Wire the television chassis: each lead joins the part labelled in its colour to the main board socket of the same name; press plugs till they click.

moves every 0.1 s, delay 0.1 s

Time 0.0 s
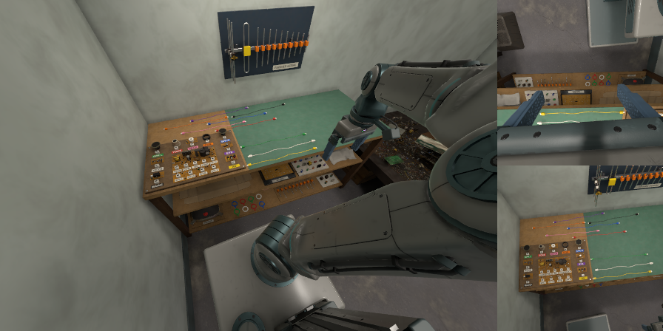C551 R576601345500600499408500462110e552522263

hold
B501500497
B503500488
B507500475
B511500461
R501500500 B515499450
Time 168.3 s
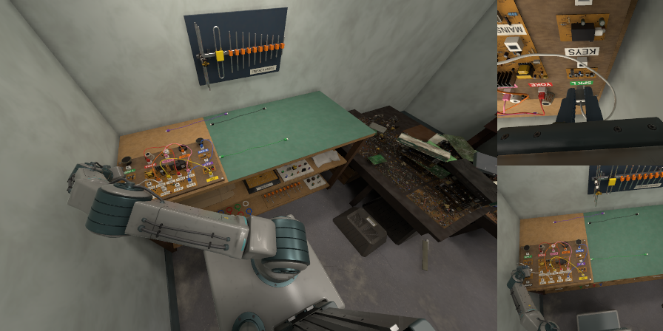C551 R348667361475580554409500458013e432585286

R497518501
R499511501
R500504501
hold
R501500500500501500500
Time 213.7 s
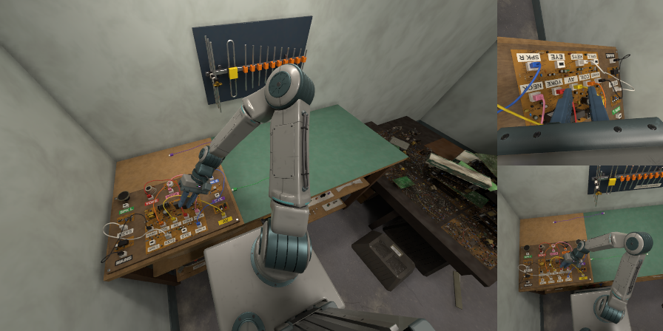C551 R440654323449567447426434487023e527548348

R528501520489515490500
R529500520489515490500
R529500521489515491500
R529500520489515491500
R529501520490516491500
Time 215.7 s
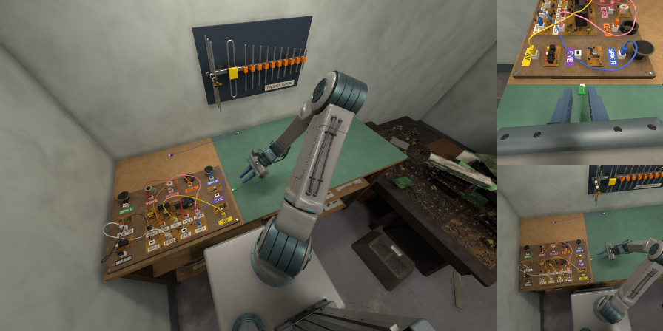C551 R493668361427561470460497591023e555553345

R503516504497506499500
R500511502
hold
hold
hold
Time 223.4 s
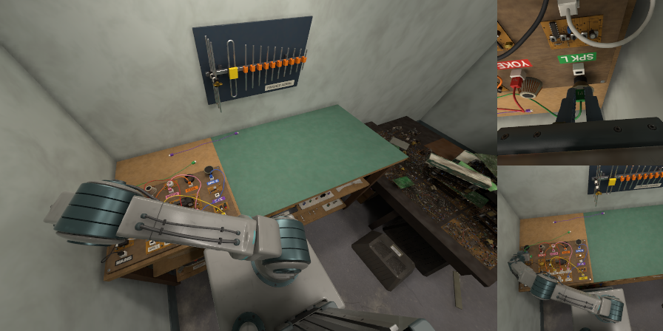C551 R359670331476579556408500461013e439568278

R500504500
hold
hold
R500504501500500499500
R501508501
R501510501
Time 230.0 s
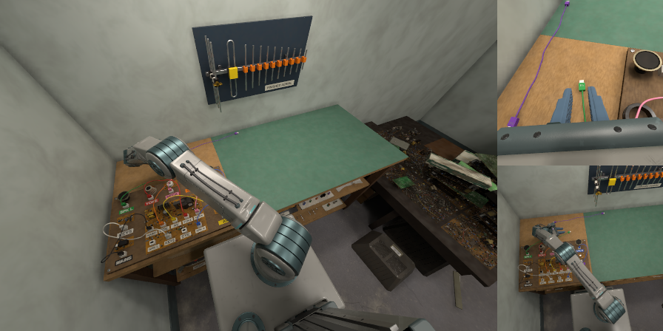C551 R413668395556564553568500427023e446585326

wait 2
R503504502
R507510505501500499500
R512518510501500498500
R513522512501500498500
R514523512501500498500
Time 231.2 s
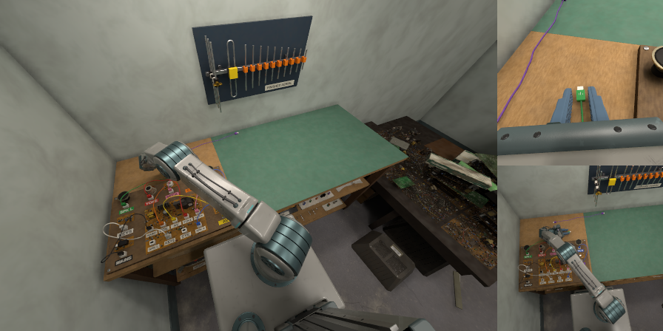C551 R421682401558561554568500427023e446595330

hold
hold
R500500500
R500500500500500500477
hold
hold
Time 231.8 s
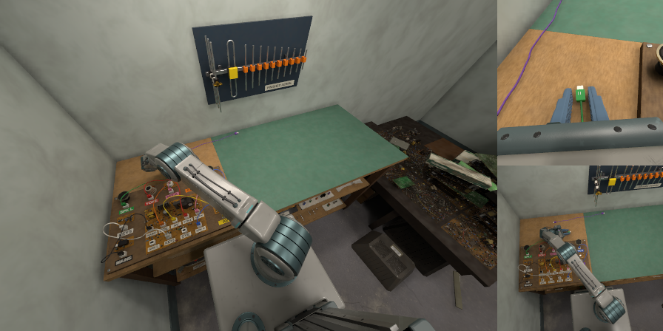C551 R421683402558561554568500427013e446595330

hold
R500498500
R500494500
R500489500
R500485500
R500485500
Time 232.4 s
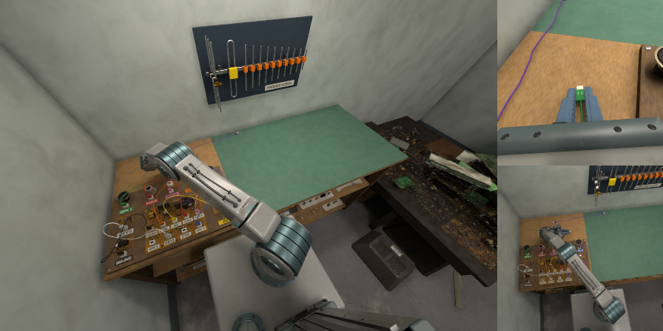C551 R421680402558561554568500427013e447592330

R501487500
R501491500
hold
hold
R500500500
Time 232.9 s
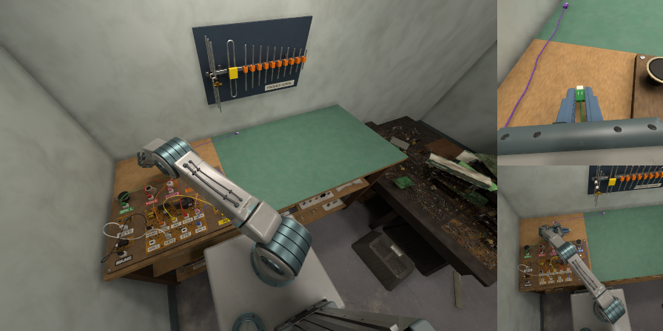C551 R421675402558561554568500427013e447590330

hold
R499499499
R497496496500501502500
R493491492501503504500
R486482485502506508500
R479474479502509511500
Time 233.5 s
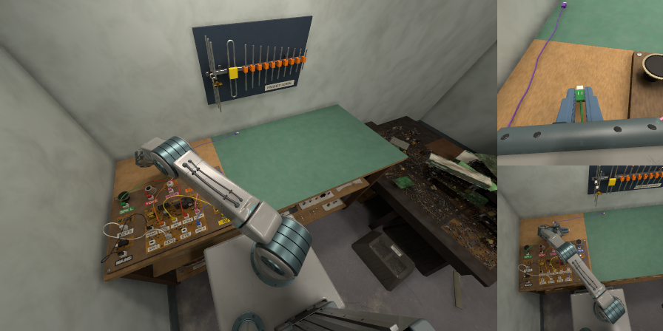C551 R417671398557564552563506423013e447587328

R474468473503511513500
R473465470503513514500
R472463470503513515500e504477489
R473461471503513516500
R474459472503513516500
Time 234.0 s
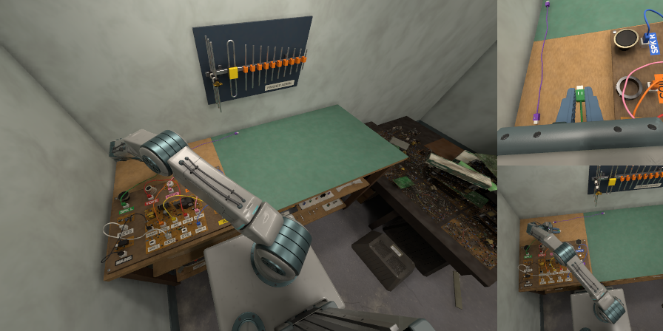C551 R405654385550574545544523413013e448575323

R475458472503513516500
R477456474503513515500
R478457474503513515500
R478459471503513515500
R479462467504513515500
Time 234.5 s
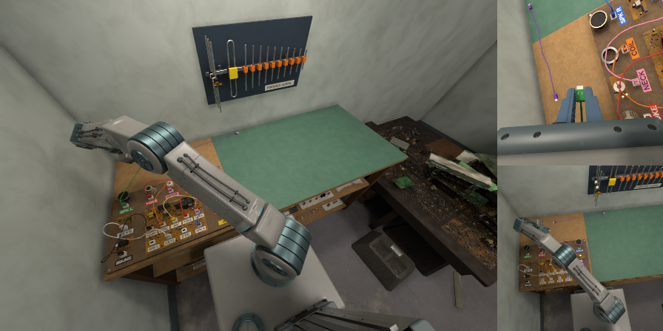C551 R393633371538584539515536408013e450564315

R482467461504513515500
R483473456503513516500
R485480452503513516500
R486485449503513516500
R488489447503513515500
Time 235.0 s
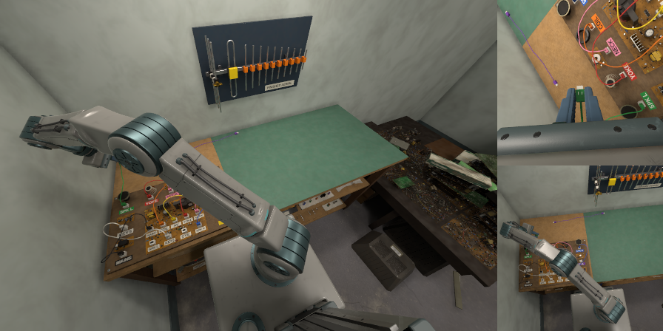C551 R385621348523590538484542411013e455551304

R489492446503513515500
R491496446503513515500
R494500446503512516500
R500508448503512516500
R507517452503513516500
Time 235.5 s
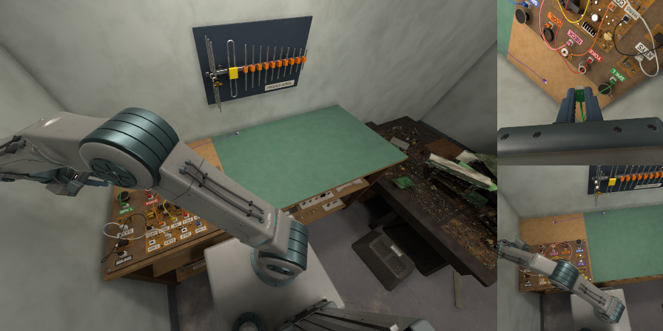C551 R381620322507592540454538420013e462540290

R515527459503513515500
R520534465503513515500
R524538470503513515500
R526540473503513516500
R526542475503513516500
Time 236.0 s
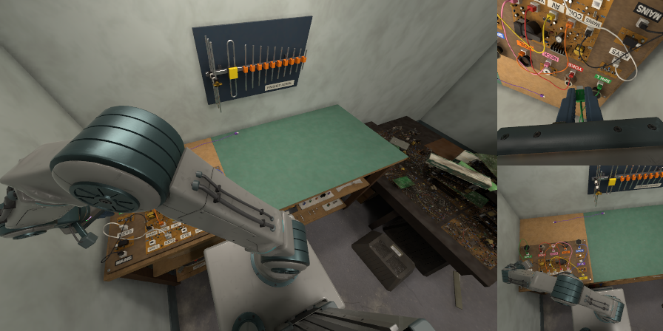C551 R393638303490588546427525437013e469534278

R526543476503513515500
R524544477503513515500
R522544479503513515500
R518543483502512514500
R513539488502510512500
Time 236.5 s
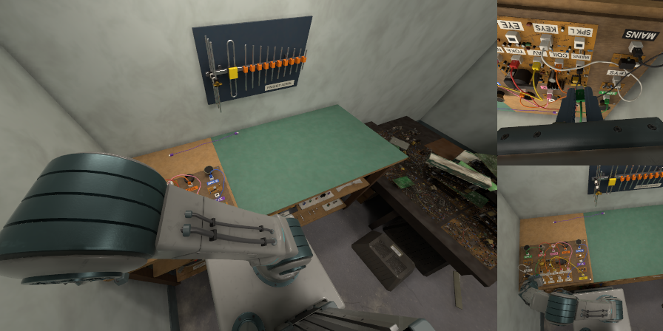C551 R403658294480583553412509453013e466537261

R509533493502508509500
R506526495501506507500
R503518497e491513487
R501511499
hold
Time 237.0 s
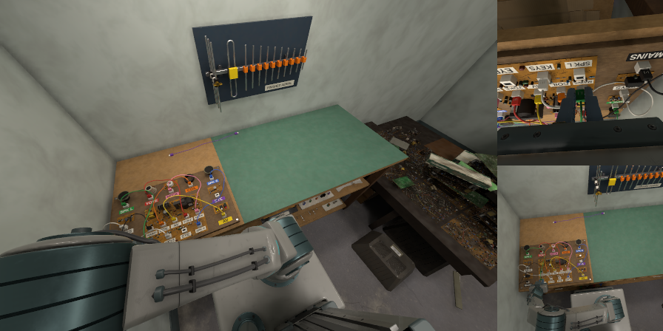C551 R406670291476579556408500461013e461545250

hold
R500500500
hold
hold
R500503500
R500506500
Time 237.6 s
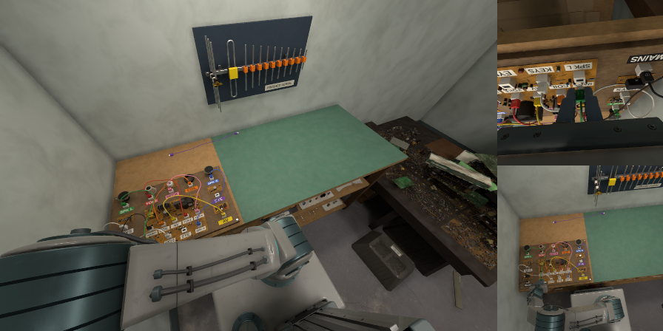C551 R406671291476579556408500461013e460546250

R500507500
R500506500
R500506501
R500507500
R500507500499500500500
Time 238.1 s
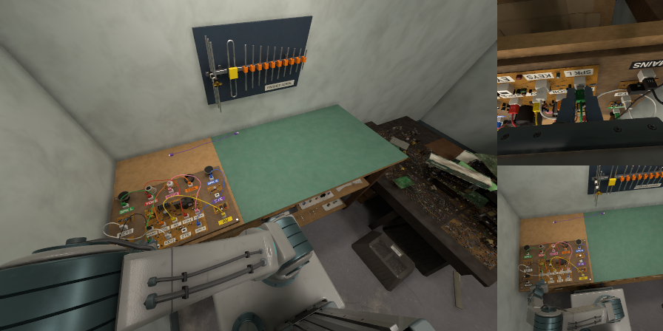C551 R406674292476579556408500461013e458549248

R500509500
R500511500498500499500
R500511500
R500510500
R500508500
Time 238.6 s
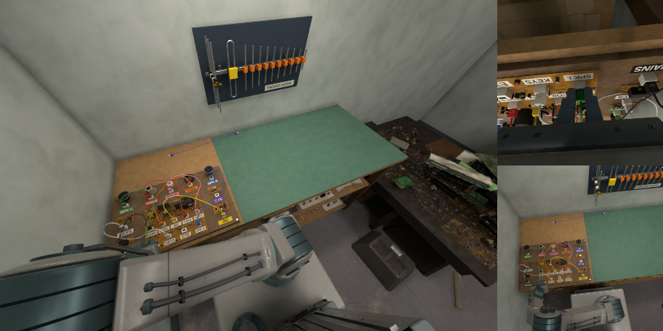C551 R405676292476579556408500461013e457550247

R500504500
R501499500499500500500
R501498500
hold
hold
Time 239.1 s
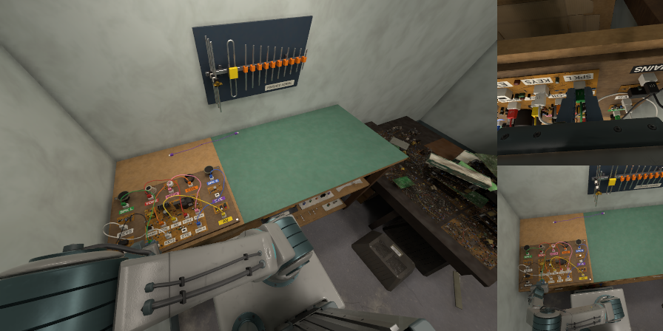C551 R406675292476580555408500461013e458550247

R501498500501500500510
hold
hold
R500500500
R501498499500500500508
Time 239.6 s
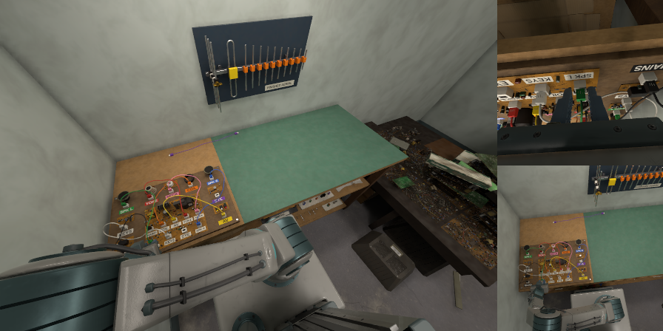C551 R406675292476579556408500461031e458550247

R502493496
R504483493498502501500
R505472493495504503500
R505465500492507505500
R503463511489510507500
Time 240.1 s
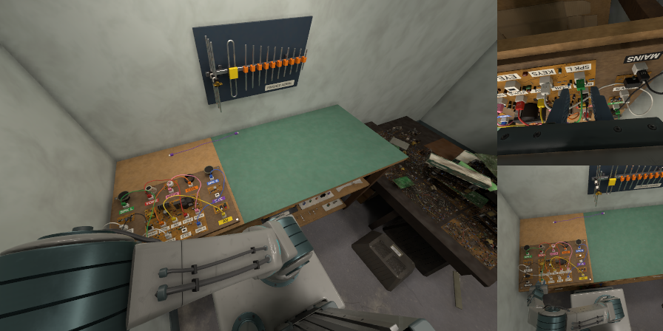C551 R408663290476582551406493468031e465541252

R500468524487512507500
R498476535486513508500
R497485542486513508500
R497491545486513509500
R497495546487512509500
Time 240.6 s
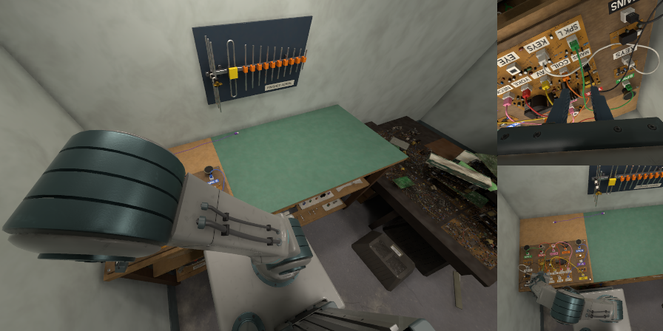C551 R406654308474589536404474493031e473531272

R497498547487512509500
R496499546486513508500
R496500547486513508500
R497500547486513509500
R498500547486512509500
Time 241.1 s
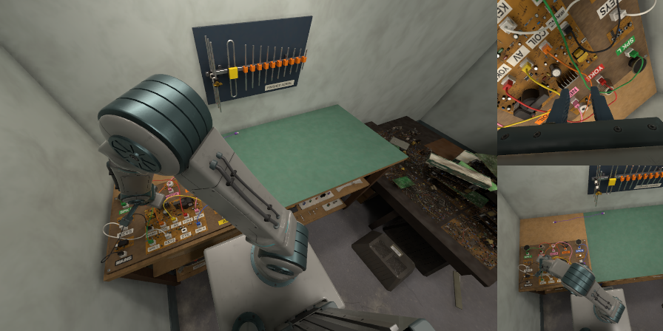C551 R404654331467592521410462522031e476531297

R498499548486513509500
R498500549486513509500
R498500548486513509500
R498500547486513508500e528522559
R498500547487513509500
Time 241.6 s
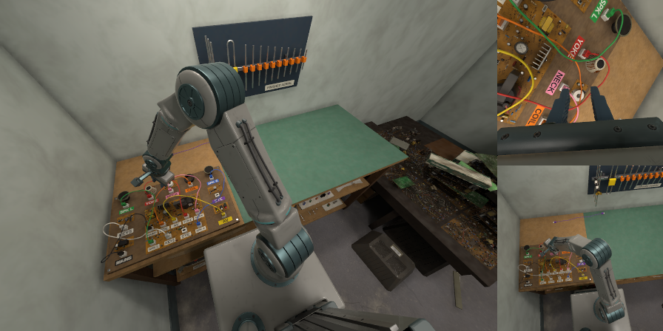C551 R402654352458590508422459548031e487539327

R498500548487513509500
R498500547486512509500
R498500547486512509500
R497500547486513509500
R497500546486513509500
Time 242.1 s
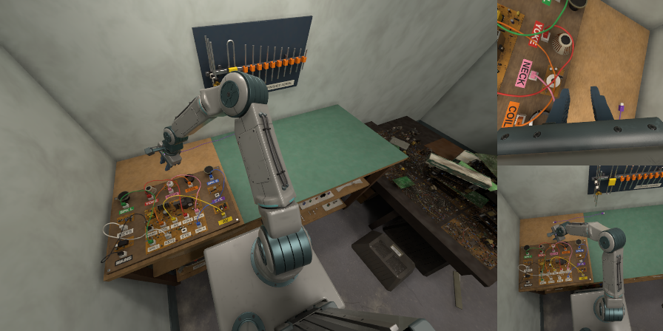C551 R400654375445584498442463573031e499554349

R497501546486513509500
R498503546487513509500e516539529
R497505545487513509500
R497509545486513509500
R497513543486513509500
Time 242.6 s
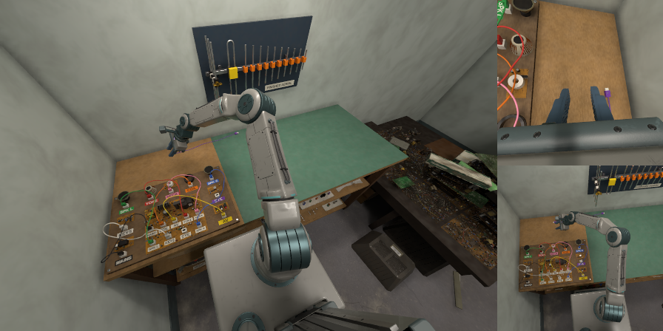C551 R398656398433574493465477591031e506573362

R497519541487513509500
R496523537487512508500
R496526532488511508500
R494526525490510507500
R495524517492508505500
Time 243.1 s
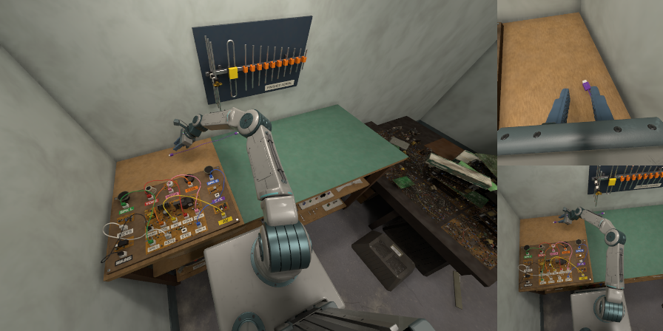C551 R396668416421561493488496599031e505596369

R494518510495505503500
R495512505498503502500
R497506502
hold
R500500500500500500500
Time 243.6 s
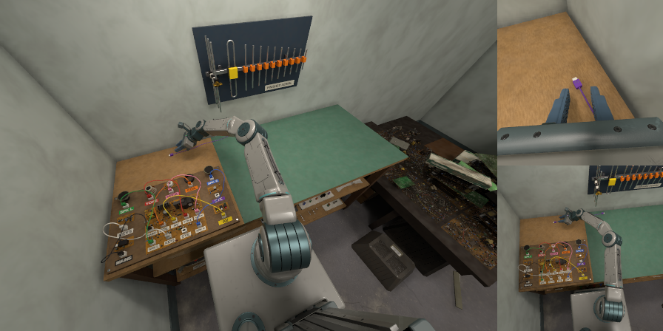C551 R394673418420559493491499600031e503603370

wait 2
R495503499
R489506497500501499500
R481511495499501499500
R478513495499501498500
R480515495
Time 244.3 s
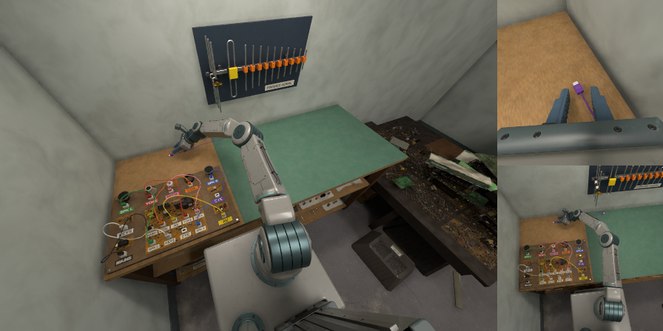C551 R387678416421561494492500600031e497606368

R485513497500501499500
R491512499
R495510501
R496507502
R498504503
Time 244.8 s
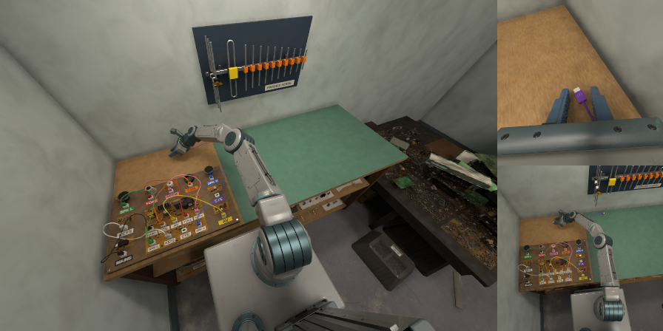C551 R383683416421561494493500600031e491611367

hold
hold
hold
R499499500500500500469
hold
hold
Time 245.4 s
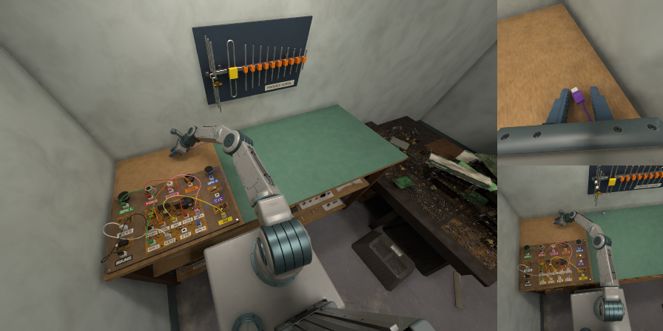C551 R383683417421561494493500600015e490612366

hold
R501498500
R501494500
R500489500
R500485500
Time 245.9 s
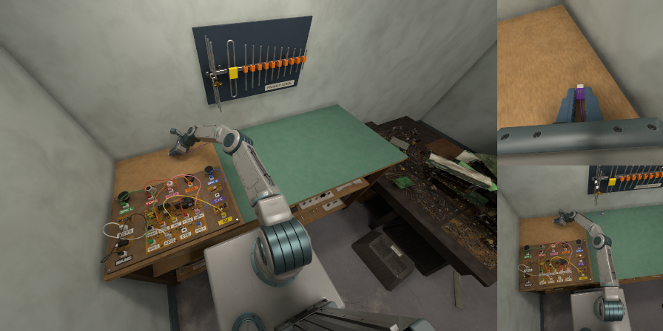C551 R383681417421561494493500600013e490610366

R500485499
R500487500
R500491500
hold
hold
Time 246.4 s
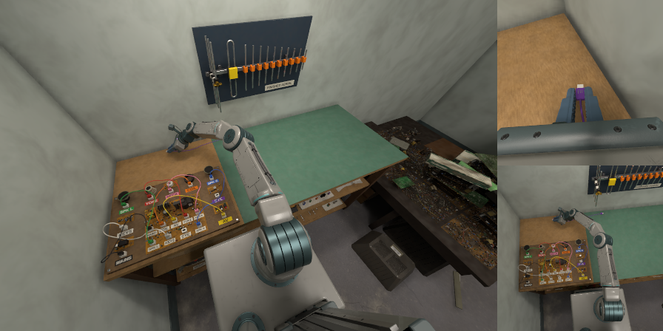C551 R383675417421561494493500600013e491606366

hold
R503497498502499499500e506498503
R506494496505497499500e511489502
R511488494510495497500e516477502
R514485491514494496500e517467501
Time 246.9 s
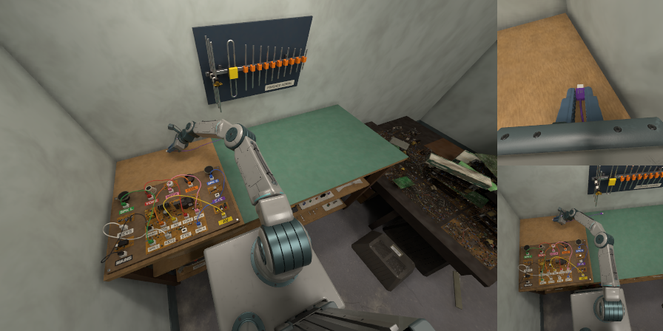C551 R384674416422562495491496599013e494602367

R517482489516493495500
R519482488517492494500
R520482488517491493500
R519482487517490493500
R519482488516490493500
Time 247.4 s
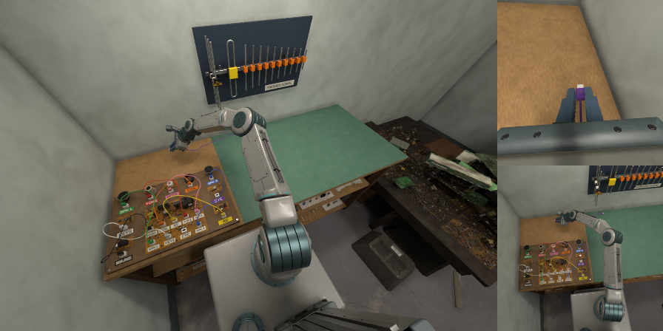C551 R393665410428569504476470592013e503582365

R519482488516491493500
R520483487516491492500
R521485486516490492500
R522487486515490492500
R522489487514490492500
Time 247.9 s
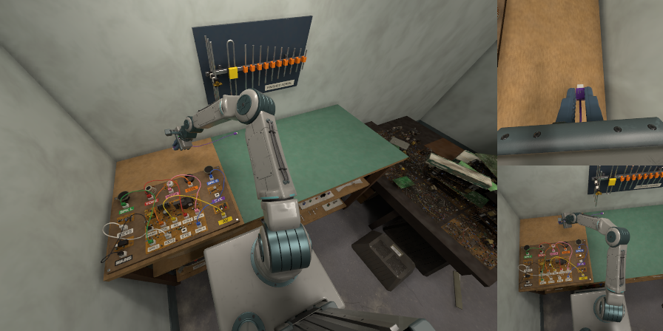C551 R405656403436576514455448573013e506564358

R518491488512492493500
R513494491509494494500
R507497495505497497500
hold
R501501500
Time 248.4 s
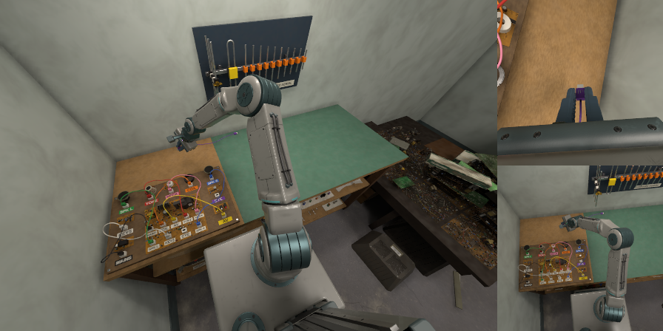C551 R411653400441578519444443561013e507555352

hold
hold
hold
B496500500
B484500500
B467500500
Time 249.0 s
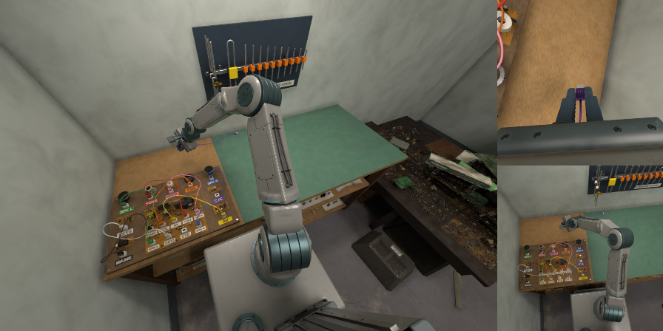C551 R411654399441578519445443561013e508555351

B452500500
B445500501
B446500501
B455500501
B471500500
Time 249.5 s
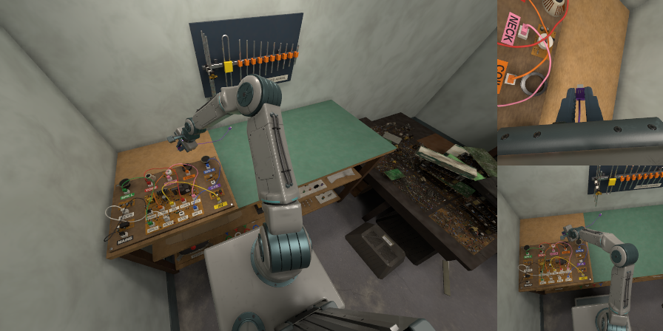C551 R410653400441578519445443561013e507555353

B488500500
hold
hold
hold
hold
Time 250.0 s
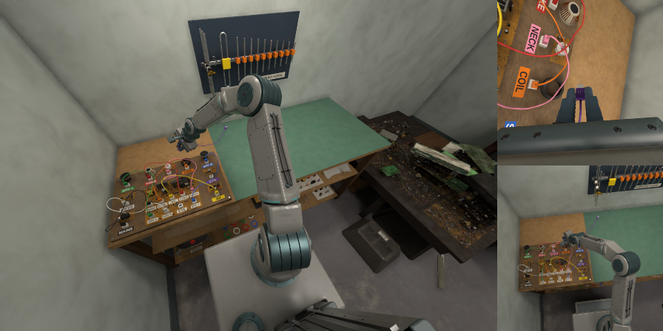C551 R411653400441578519445443561013e507555352

hold
R503499498502499499500
R507497495505497497500
R514495491509494495500
R519495488511491492500
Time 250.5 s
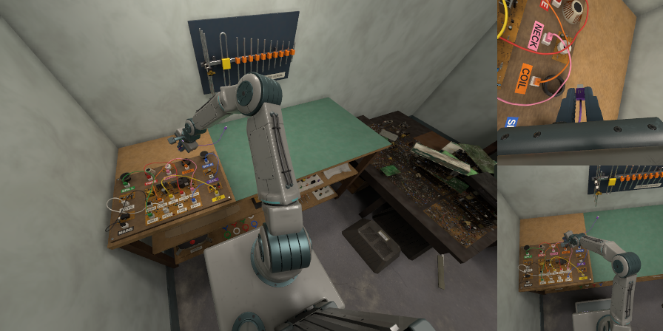C551 R413653398442579522440441555013e507552349

R523497486513490491500
R524498485514489490500
R525499484514489489500
R525499484514489489500
R525500483513489489500
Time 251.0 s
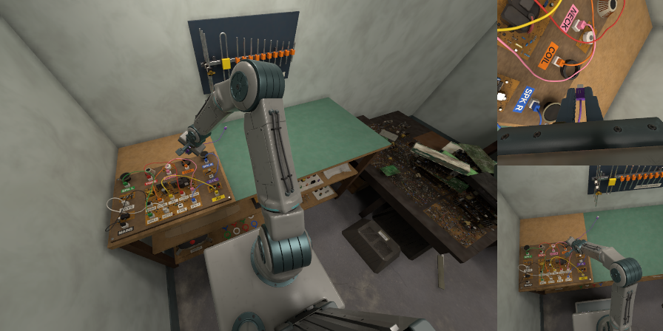C551 R425652391451582531423443528013e504540336

R525500484513489488500
R525500484513489488500
R525501484513489488500
R525503484512489487500
R525504484512489487500
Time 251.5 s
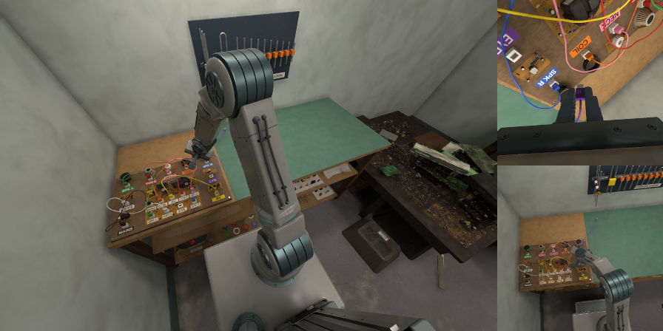C551 R438652383460582540410457499013e494532320

R524507484512489487500
R523510485511489487500
R521515488511489486500
R518519490511489486500
R513523492511490486500
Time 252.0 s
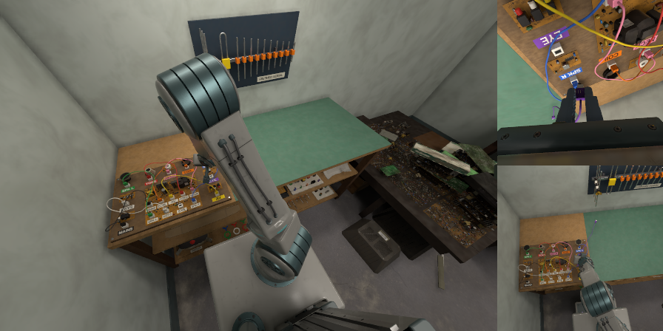C551 R449658376470581550405481474013e479533306

R510525494510490486500
R507525496508491488500e455528485
R505523497506493491500e462527489
R502517498504496494500e475520494
R501511499e486512498
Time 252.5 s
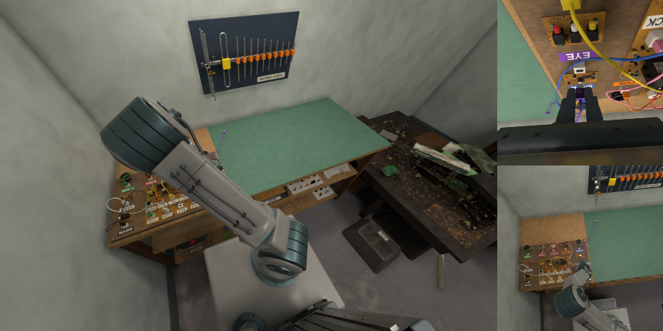C551 R453669374477579557408502460013e460545300

R501505500
hold
hold
hold
R500502497499499501500
R500503495498499501500
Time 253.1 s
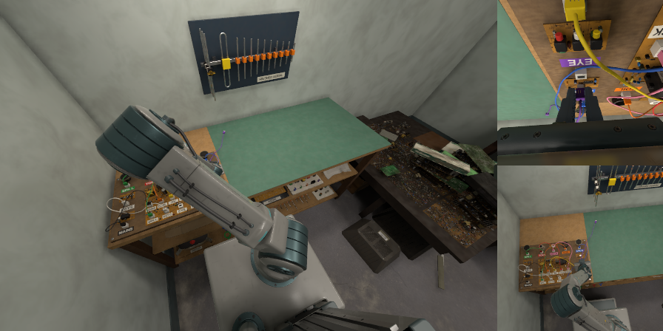C551 R453670373477579557409502460013e458546300

R501504496
R500504499
R500505500
R500506500
R501507500
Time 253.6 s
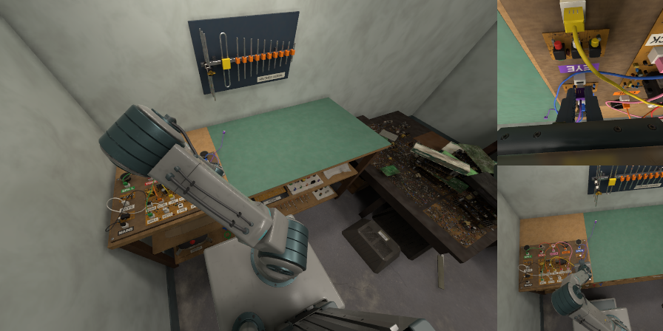C551 R453673372476580555409501459013e458547301

R500507500
R500507500
R500509500499500499500
R500510500498500499500
R500511500
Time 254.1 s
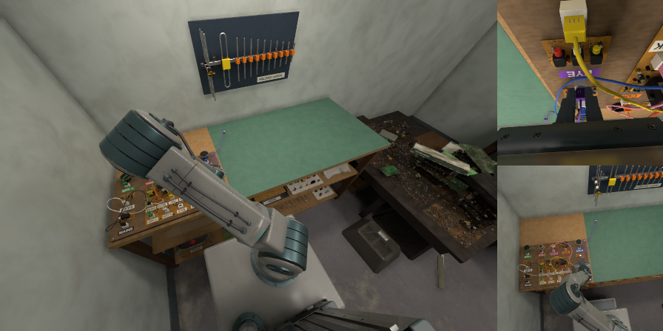C551 R453675373476580556409501459013e455550303

R500509500498499499500
R501508500
R501503499498500499500
R501499499499500499500
R501498499500500499500
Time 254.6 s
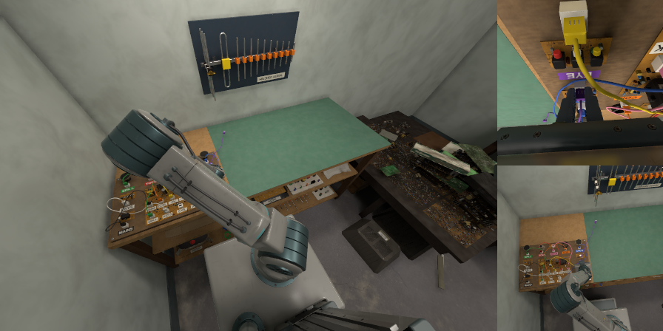C551 R453675372476580555409501458013e456549302

hold
hold
R501501499499501501500
R501504499498501501500
R500506499
